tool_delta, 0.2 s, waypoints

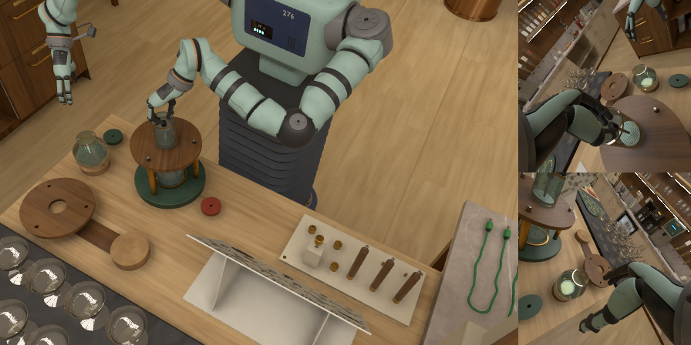R -447 883 938, 0 100 0, 3 0 -100, 75, tips 13 -4 104, 18 83 106, 3 83 105. L -180 848 818, 2 100 4, 85 -4 53, 13, tips 13 -24 104, 18 -51 105, 5 -49 105. Base. Camera 1115, 6 79 61, 100 -8 0

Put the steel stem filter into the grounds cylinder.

R500500500500500500501t500500500m500500500 L494502478500500500501t500499500i500499500m500499500 B500500500
